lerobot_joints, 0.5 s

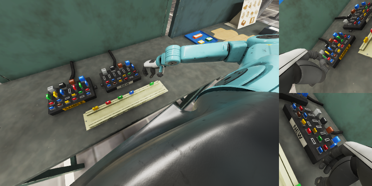R joints 21 83 -37 127 44 -47 43, 415 -350 77, 3 -4 -100, 98 21 2, 18, tips 15 30 125, 24 63 125, 7 63 126. L joints 78 93 -61 139 85 -63 25, 365 302 238, 0 0 -100, -91 42 0, 0, tips 33 -78 95, 29 -110 121, 6 -40 64. Torso joints 346. Base. Camera 111 -42 528, 43 -33 -84, -61 -80 0
{"right_j1.pos": 21.3, "right_j2.pos": 83.3, "right_j3.pos": -37.3, "right_j4.pos": 126.9, "right_j5.pos": 43.5, "right_j6.pos": -47.2, "right_j7.pos": 42.9, "right_grip.pos": 19, "right_thumb_x.pos": 15.4, "right_thumb_y.pos": 30.1, "right_thumb_z.pos": 124.8, "right_index_x.pos": 24.3, "right_index_y.pos": 63.4, "right_index_z.pos": 125.1, "right_middle_x.pos": 6.5, "right_middle_y.pos": 63.3, "right_middle_z.pos": 125.5, "left_j1.pos": 78.0, "left_j2.pos": 93.0, "left_j3.pos": -61.0, "left_j4.pos": 139.3, "left_j5.pos": 84.5, "left_j6.pos": -62.7, "left_j7.pos": 25.0, "left_grip.pos": 0, "left_thumb_x.pos": 32.6, "left_thumb_y.pos": -78.2, "left_thumb_z.pos": 94.7, "left_index_x.pos": 28.7, "left_index_y.pos": -109.6, "left_index_z.pos": 121.3, "left_middle_x.pos": 5.6, "left_middle_y.pos": -39.9, "left_middle_z.pos": 63.7, "t1.pos": 345.8, "forward.pos": 0.0, "left.pos": 0.0, "turn_left.pos": 0.0}

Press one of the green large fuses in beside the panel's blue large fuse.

{"right_j1.pos": 13.9, "right_j2.pos": 87.1, "right_j3.pos": -38.7, "right_j4.pos": 135.2, "right_j5.pos": 25.6, "right_j6.pos": -55.7, "right_j7.pos": 76.1, "right_grip.pos": 19, "right_thumb_x.pos": 15.5, "right_thumb_y.pos": 30.2, "right_thumb_z.pos": 124.8, "right_index_x.pos": 24.8, "right_index_y.pos": 64.0, "right_index_z.pos": 125.2, "right_middle_x.pos": 6.5, "right_middle_y.pos": 63.2, "right_middle_z.pos": 125.5, "left_j1.pos": 78.0, "left_j2.pos": 92.9, "left_j3.pos": -61.0, "left_j4.pos": 139.3, "left_j5.pos": 84.5, "left_j6.pos": -62.7, "left_j7.pos": 25.0, "left_grip.pos": 0, "left_thumb_x.pos": 32.5, "left_thumb_y.pos": -78.4, "left_thumb_z.pos": 94.7, "left_index_x.pos": 28.6, "left_index_y.pos": -108.7, "left_index_z.pos": 121.3, "left_middle_x.pos": 5.5, "left_middle_y.pos": -40.3, "left_middle_z.pos": 64.0, "t1.pos": 345.8, "forward.pos": 0.0, "left.pos": 0.0, "turn_left.pos": 0.0}
